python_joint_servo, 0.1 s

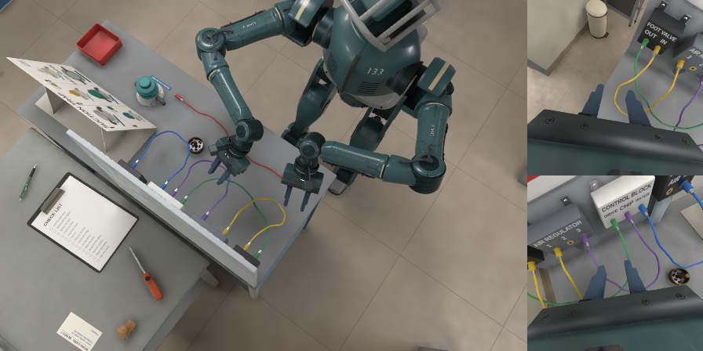R joints 93 33 -89 96 -125 85 79, 600 -159 1068, 60 -17 -78, -26 -96 1, 33. L joints 111 22 -107 103 -111 84 102, 535 85 1078, 59 20 -78, 32 -95 -1, 40. Torso joints 426. Base. Camera 872 188 2431, -25 -16 -95, -59 81 2
right.servo_j([1.625, 0.574, -1.549, 1.667, -2.180, 1.484, 1.373])
right.gripper.move(0.033)
left.servo_j([1.938, 0.376, -1.869, 1.804, -1.941, 1.460, 1.780])
left.gripper.move(0.040)
torso.move(0.426)
base.move(0.000, 0.000, 0.000)

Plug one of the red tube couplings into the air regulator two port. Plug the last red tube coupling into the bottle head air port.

right.servo_j([1.627, 0.694, -1.544, 1.797, -2.178, 1.577, 1.469])
right.gripper.move(0.037)
left.servo_j([1.932, 0.295, -1.851, 1.819, -1.912, 1.539, 1.905])
left.gripper.move(0.043)
